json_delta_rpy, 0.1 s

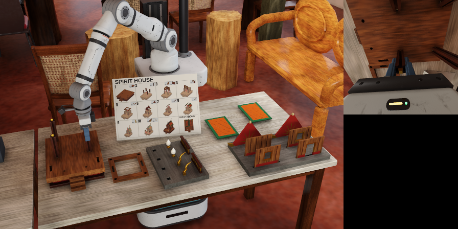R 439 -456 139, 0 -1 -100, -100 -1 0, 21. Base. Camera 1901 -465 1105, -82 22 -52, 27 96 -2

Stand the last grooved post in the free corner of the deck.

{"arm": {"position": {"x": 0.0, "y": 0.0, "z": 0.6}, "grip": 0.32}}
